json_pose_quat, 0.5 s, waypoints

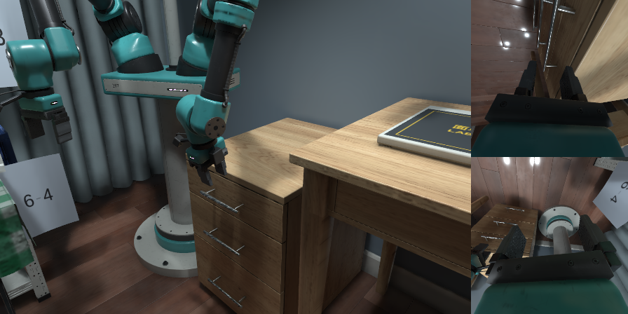R 586 20 751, 0 0 -100, 0 -100 0, 94. L 401 389 616, -21 8 -97, -91 35 23, 44. Camera 1087 784 1011, -83 -39 -40, -42 91 -3
{"right": {"position": [0.586, 0.020, 0.751], "rotation": [0.000, 1.000, 0.000, 0.000], "gripper": 0.094}, "left": {"position": [0.401, 0.389, 0.616], "rotation": [0.063, 0.560, -0.820, -0.094], "gripper": 0.044}}

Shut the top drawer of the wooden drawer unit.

{"left": {"position": [0.413, 0.384, 0.694], "rotation": [0.064, 0.561, -0.820, -0.095], "gripper": 0.060}}
